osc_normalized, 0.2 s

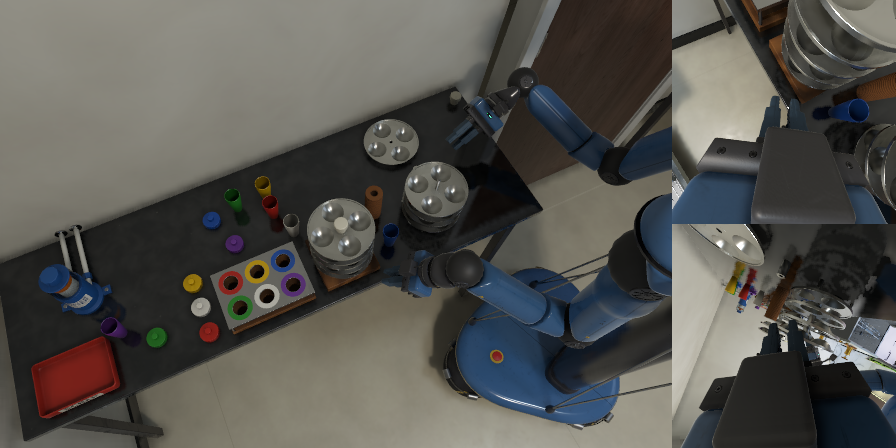R 558 12 122, 18 87 -46, -82 -13 -56, 14. L 425 404 99, 57 31 -76, 51 -86 4, 14. Base. Camera 212 750 1234, 32 -28 -90, -70 -71 -3

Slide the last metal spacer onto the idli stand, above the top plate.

[0.051, 0.096, -0.050, -0.053, 0.179, -0.097, 0.69, 0.000, 0.000, 0.000, 0.000, 0.000, 0.000, 0.70, 0.000, 0.000, 0.000]
